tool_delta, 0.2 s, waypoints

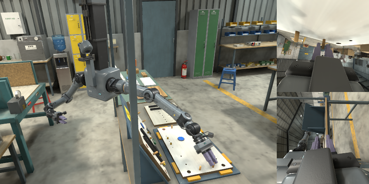R -650 776 1338, 80 0 -60, -12 98 -16, 24. L 389 763 801, 40 63 -66, 85 0 52, 18. Base. Camera 821, -1 37 93, 100 4 0

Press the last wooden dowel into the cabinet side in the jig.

R500500500 L486501491500500500500 B500500500
